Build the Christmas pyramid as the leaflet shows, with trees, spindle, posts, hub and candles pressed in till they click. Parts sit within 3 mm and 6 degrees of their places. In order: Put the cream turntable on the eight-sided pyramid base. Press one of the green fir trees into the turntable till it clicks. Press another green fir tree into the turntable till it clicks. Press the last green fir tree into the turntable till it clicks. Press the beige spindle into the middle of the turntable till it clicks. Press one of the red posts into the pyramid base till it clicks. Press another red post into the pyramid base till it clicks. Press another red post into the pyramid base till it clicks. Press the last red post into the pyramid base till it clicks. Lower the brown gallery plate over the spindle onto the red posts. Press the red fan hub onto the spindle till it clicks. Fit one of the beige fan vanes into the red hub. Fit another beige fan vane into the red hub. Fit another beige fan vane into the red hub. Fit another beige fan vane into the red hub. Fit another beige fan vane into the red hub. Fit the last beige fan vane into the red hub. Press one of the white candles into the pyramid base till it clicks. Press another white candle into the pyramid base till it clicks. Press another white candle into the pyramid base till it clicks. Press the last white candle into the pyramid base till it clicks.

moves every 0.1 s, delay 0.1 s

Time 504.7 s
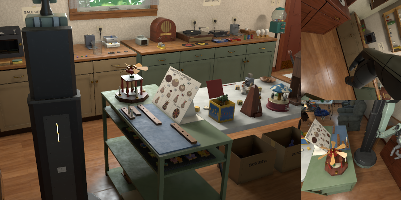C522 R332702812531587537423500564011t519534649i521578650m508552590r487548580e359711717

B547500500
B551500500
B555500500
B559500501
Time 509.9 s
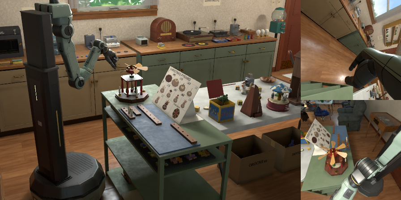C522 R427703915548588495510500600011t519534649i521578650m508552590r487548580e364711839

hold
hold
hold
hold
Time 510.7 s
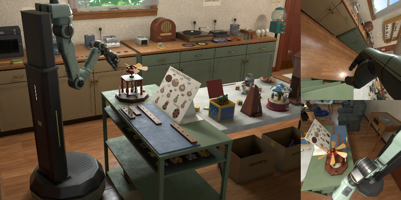C522 R430706911548587491517501599011t519534649i521578650m508552590r487548580e363711837

R501528477495515498500
R500528475495516498500
R500526472495518498500
R499522471495518498500
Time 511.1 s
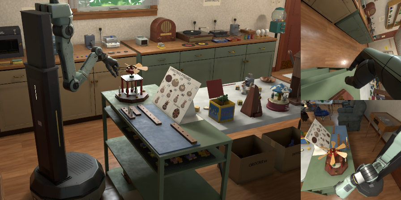C522 R431718900546585473540507592011t519534649i521578650m508552590r487548580e356713829

R499518471495518499500
R498516470495518499500
R497513469495518499500
R497510468495518500500
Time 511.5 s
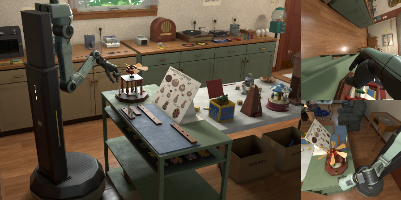C522 R430726886538581456563512577011t519534649i521578650m508552590r487548580e351713823

R497507467495518500500
R497504465495518501500
R497501463496518501500
R497498462496518500500
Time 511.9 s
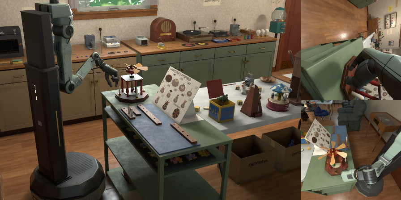C522 R428728870524578442581517556011t519534649i521578650m508552590r487548580e349713820

R497495460496518500500
R498493457496518500500
R499490454496518500500
R500487452496518499500
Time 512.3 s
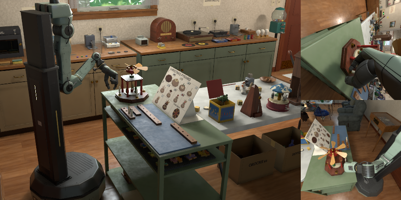C522 R427726851507575435593518531011t519534649i521578650m508552590r487548580e347713818

R502485451496517498500
R504484450495516498500
R506484449495514498500
R509485450495512497500
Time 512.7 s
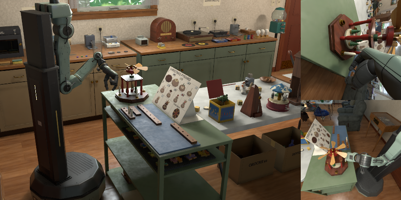C522 R427719829491572431598517505011t519534649i521578650m508552590r487548580e345712818

R513487450494511496500
R517489451494509495500
R520492452494507494500
R524496453493505494500
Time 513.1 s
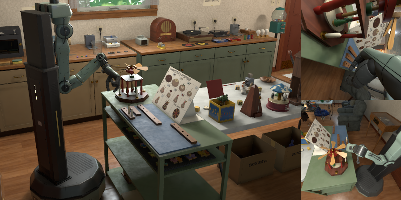C522 R433714807484568429599511489011t519534649i521578650m508552590r487548580e345713820

R528501455492503494500
R531506458492501493500
R533511461493499493500
R535515463493498493500
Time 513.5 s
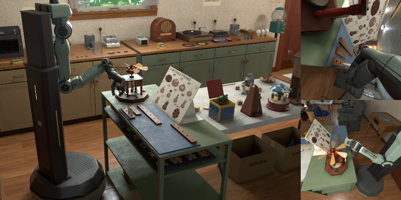C522 R446715788486562423598501483011t519534649i521578650m508552590r487548580e347713822

R536520467492497493500
R535523471493496494500
R531521477494496495500
R524518483496496495500
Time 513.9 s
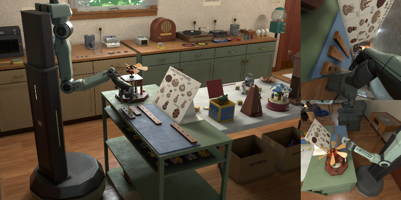C522 R462724774493555417599491486011t519534649i521578650m508552590r487548580e351713823

R515512489
R506505493499498498500
R502502497
R500501499
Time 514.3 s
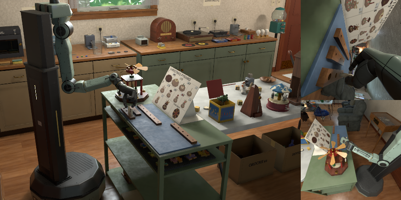C522 R467728770497553415599487489011t519534649i521578650m508552590r487548580e354713823

hold
hold
hold
R500500496
R500501493
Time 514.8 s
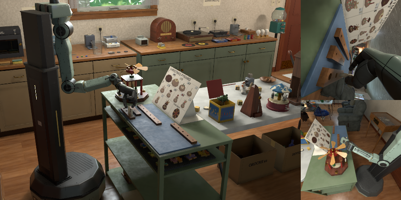C522 R467728769498553415599487489011t519534649i521578650m508552590r487548580e353713823

R499502489499500500500
R499502487t500502500i500499500
R499502488t500505500i500496500
R500502492
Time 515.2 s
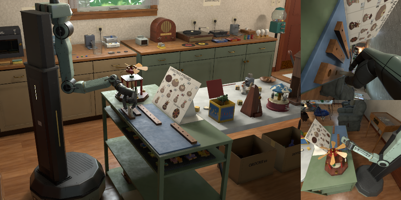C522 R467729765497552415599487489011t519535649i521578650m508552590r487548580e353713823

R500501496t500505500i500496500
Rt500504500i500496500
Rt500504500i500496500
Rt500504500i501495500
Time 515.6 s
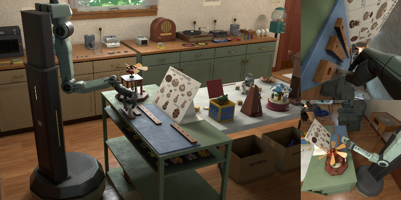C522 R467729763498552415599487489002t519541649i521572650m508552590r487548580e353713823

Rt500501500i500499500
R500499500t501511496i502490496m500500498r500500498
R500497500t502521492i503480492m500499496r500500496
R500493500t503527489i505474489
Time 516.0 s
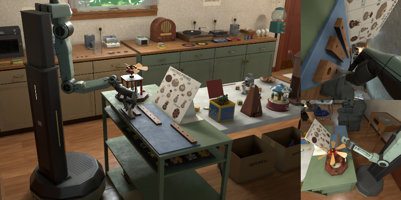C522 R467729763498552415599487489000t519542649i521571650m508552590r487548580e353713823

R500488500m500500496r500500496
R500485500m500500496r500500497
R500488500m500500496r500500497
R500492500m500500496r500501497
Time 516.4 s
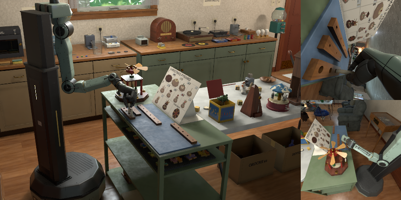C522 R467724763498552415599487489000t519544648i522570650m508552584r487548574e354713823

R500496500
R500498500m500500496r500501497
hold
Rm500501497r500501497
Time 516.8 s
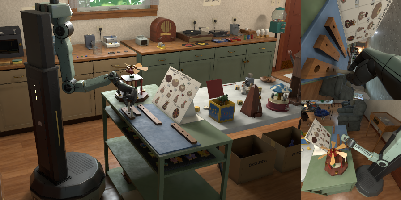C522 R467722763498552415599487489000t519544648i522570650m508552579r487549571e355713823

R501499500
R503495497
R507488494501501500500t504525490m500501498r500502499
R516478489502504501500
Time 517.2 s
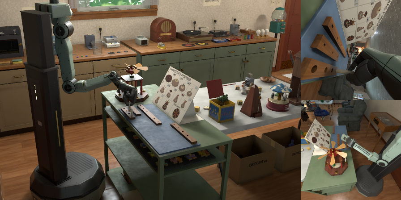C522 R468721762497552415599487489000t519544648i522570650m508553577r487550568e356713823

R525469484502506501500
R531464482502507501500
R535461483502508501500
R536459487503509501500
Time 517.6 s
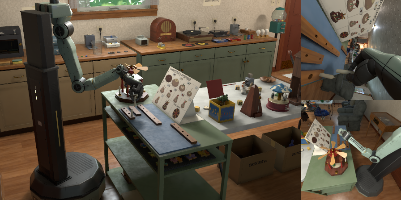C522 R479707755489555417597489480000t519544648i522570650m508554576r486552568e373710820

R536459490503509501500
R536460493502509501500
R537461497502509501500
R538462502502509501500
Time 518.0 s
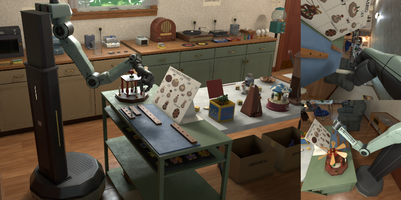C522 R494690752476557422593492465000t519544648i522570650m508554576r486552568e401700816

R538462507502509500500
R537463515502509500500
R536465522501508500500
R534469531501507500500
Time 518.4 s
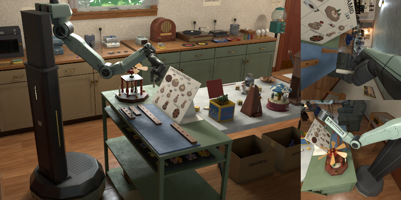C522 R510674757464559428587494452000t519544648i522570650m508554576r486552568e425681816

R530474538501506500500
R524479544501505500500
R519485549500503500500
R513491552500501499500
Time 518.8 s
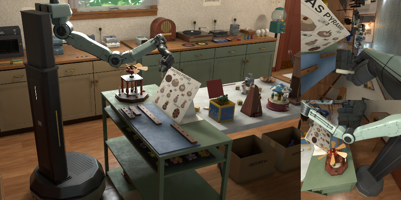C522 R521664772458560432583495444000t519544648i522570650m508554576r486552568e440662824

R509497554500500499500
R504501555
R500505556499499500500
R497508554499497500500
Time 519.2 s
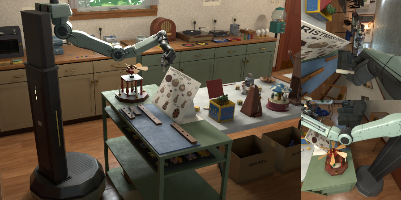C522 R525662798458559432582494444000t519544648i522570650m508554576r486552568e443655837

R494511554499496500500
R491513553499496500500
R489515552499496500500
R487518552499495500500
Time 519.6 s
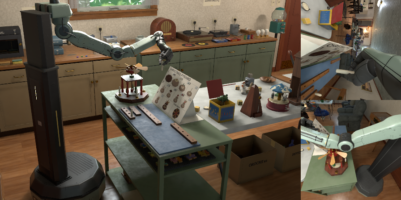C522 R522667822462558428586492449000t519544648i522570650m508554576r486552568e438657850

R485520551499494500500
R483522548499494500500
R482524547499494500500
R480525546499493500500
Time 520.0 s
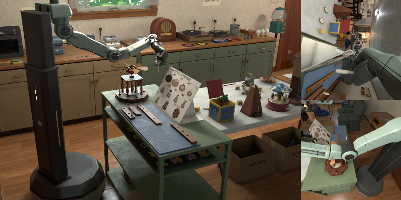C522 R516675841468557424589491456000t519544648i522570650m508554576r486552568e430664860

R479527544499492500500
R477530541499492499500
R475532539499492499500
R473534535499491499500
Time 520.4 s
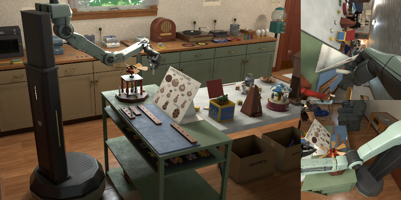C522 R505689862480556419594489469000t519544648i522570650m508554576r486552568e419673868

R472537530499491499500
R472541521499491499500
R473542509499491500500
R478539494499493500500
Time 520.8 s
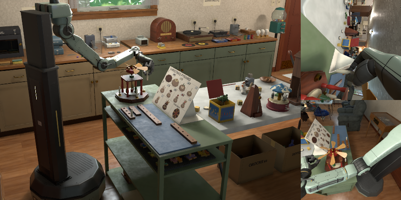C522 R495704873491554417597487481000t519544648i522570650m509554576r486552568e405684869

R485533481500495500500t505525490
R492524477500498500500
R497514481
R499506490
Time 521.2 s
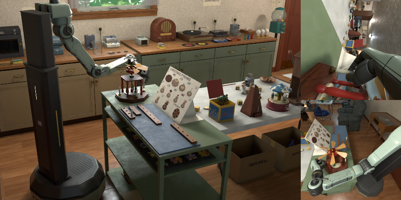C522 R488719866498554416599487489000t520544648i522570650m508554576r486552568e394696860

hold
R500500499
hold
hold
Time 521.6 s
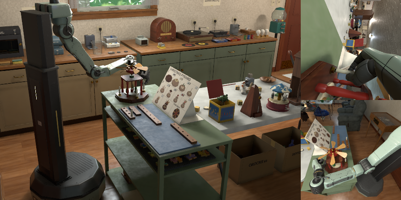C522 R488720865498554416599487489000t520544648i522570650m509554576r486552568e393697859

hold
R500502501499500501500
R500504502
R500503501499500501500
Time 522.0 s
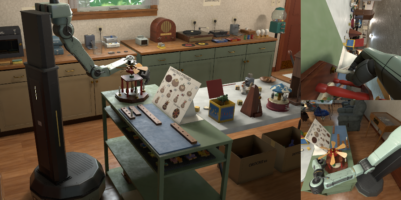C522 R488720865497553415599488489000t520544648i522570650m509554576r486552568e394697859

hold
hold
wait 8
R500501500
R500502500
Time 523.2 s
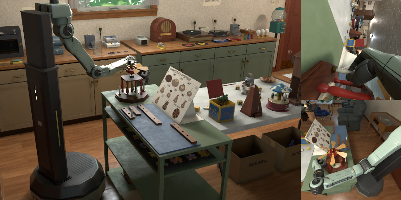C522 R488721865497552415599488489000t520544648i522570650m508554576r486552568e394696859

R500502500
R499502500
R499503500
R500504500
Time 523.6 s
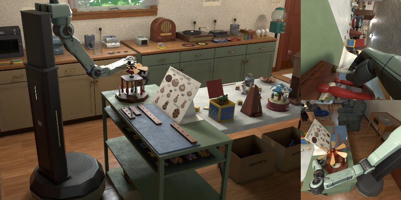C522 R488721865497552415599488489000t520544648i522570650m509554576r486552568e394696859

R500506501
R500508501
R500500500
hold
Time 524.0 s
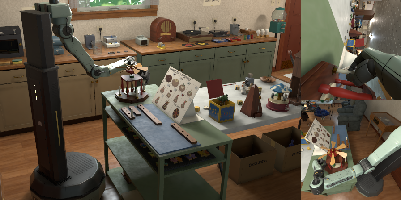C522 R488722865497552415599488489000t518545648i521570650m509554576r486552568e394696859

hold
R500501500
hold
hold
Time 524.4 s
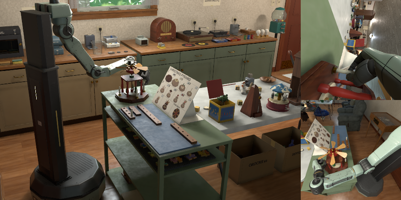C522 R488721865497552415599488489000t519544648i522570650m509554576r486552568e394696859

hold
R499501500
hold
hold
hold
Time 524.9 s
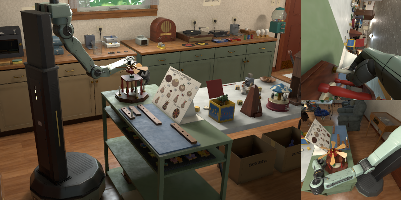C522 R488721865497552415599488489000t519544648i522570650m509554576r486552568e394696859

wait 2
R500503500
hold
R500504500
R500505500
R499507500
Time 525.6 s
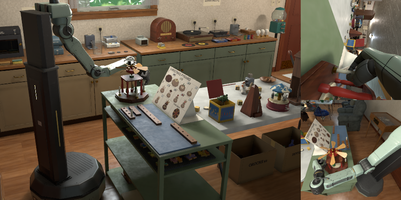C522 R488721865497552415599488489000t519545648i522570650m509554576r486552568e394696859

R499509500t508524491
R501500501
R500499501t505524490
hold
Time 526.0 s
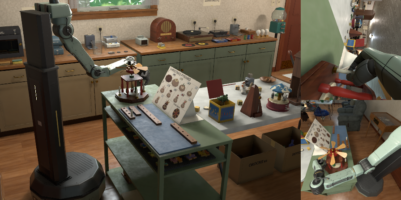C522 R488721865497552415599488489000t519545648i522570650m509554576r486552568e394696859

hold
hold
R500500500
hold
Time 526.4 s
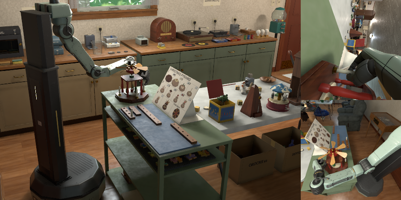C522 R488722865497552415599488489000t518545648i522570650m509554576r486552568e394696859

R499500500
hold
hold
hold
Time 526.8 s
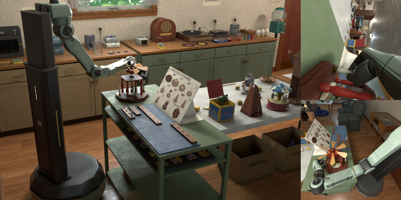C522 R488722865497552415599488489000t518545647i522570650m509554576r486552568e393697859

R500501501
R499502500
R499502500
R500503500
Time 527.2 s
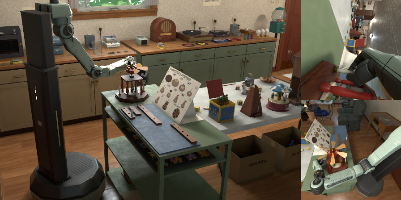C522 R488722865497552415599488489000t518545647i522570650m509554576r486552568e393697859

R500504500
R500505500
hold
hold
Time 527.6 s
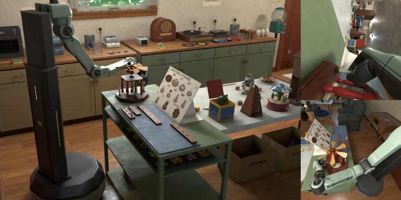C522 R488724865497552415599488489000t519545647i522570650m509554576r486552568e393697859

hold
Rt504529487i506469485
R499501500t504530487i506468485
R499502500t504531486i506468484
R500503501
R500504501
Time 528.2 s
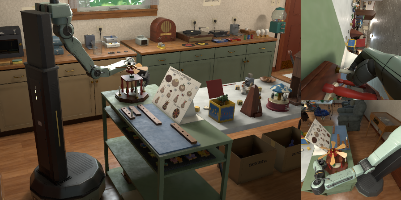C522 R488724865497552415599488489000t518545647i521570650m509554576r486552568e393697859

R500505500
R499507500
R499508500
R499510500
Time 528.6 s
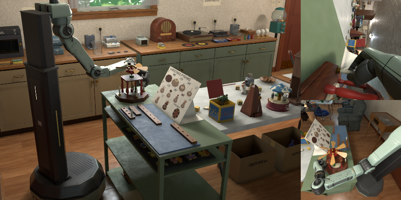C522 R488725865497552415599487489000t517546647i522571650m509554576r486552568e393696859

R499512500
R499512500t507529487i506466484
R499513499
R501501501500500500500
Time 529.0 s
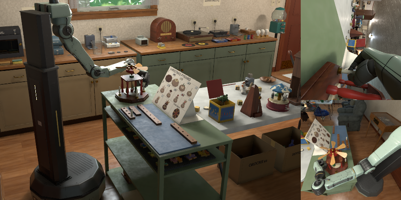C522 R488726865498552415598487489000t514547646i521571650m509554576r486552568e394696859

R501500500500500501500
hold
Rt509529487i505468485
hold
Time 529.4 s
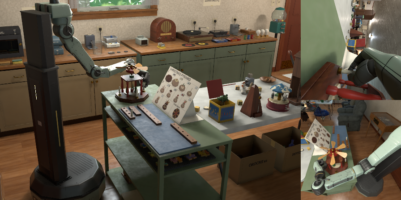C522 R488726865497552415598487489000t514547646i523571650m509554576r486552568e393697859

hold
R501500500500500500500
hold
hold
hold
